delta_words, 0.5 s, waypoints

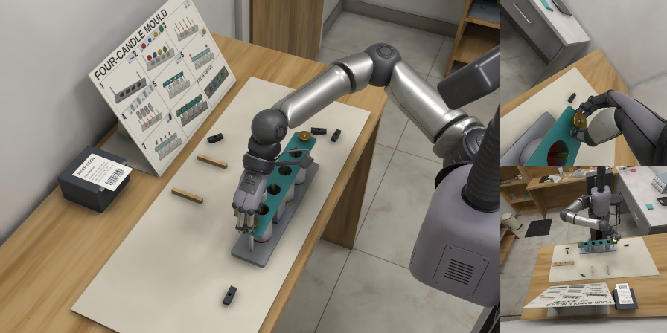R 5 943 747, 0 100 -1, -45 0 -89, 21, tips 10 22 104, 20 55 105, 5 56 105, -9 36 47. Base. Camera 1063, 0 72 69, 100 0 0

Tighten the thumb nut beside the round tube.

R left 1 cw 2 close 15t509532486i498484494m499484493r500500500 B500500500
